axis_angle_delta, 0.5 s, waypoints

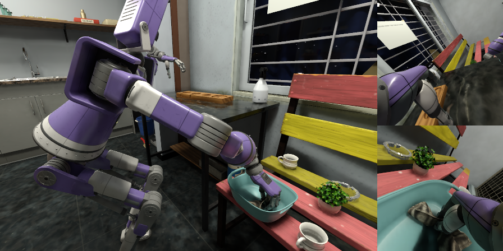R 624 -214 22, 0 0 -100, 60 -80 0, 0, tips 15 37 125, 21 51 126, 4 50 126, -12 47 122. L 318 465 503, 31 -15 -94, -85 40 -35, 88, tips 15 5 125, 21 -98 126, 4 -98 125, -12 -99 122. Base. Camera 272 -713 551, 9 94 -33, 99 -11 -3

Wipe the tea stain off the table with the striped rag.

right position: 0.0 0.0 2.5; rotation: -0.01 -0.05 -1.00 0.4; gripper: 0.0; thumb: 0.4 3.2 -1.5; index: -0.3 -2.0 -0.9; middle: 0.1 -0.9 -0.5; ring: 0.0 0.1 0.0
left position: 0.0 0.0 0.0; rotation: 0.57 0.11 -0.81 0.1; gripper: 8.9; thumb: 0.0 0.0 0.0; middle: 0.0 -0.1 0.0; ring: 0.0 0.0 0.0
base: 0.0 0.0 0.0
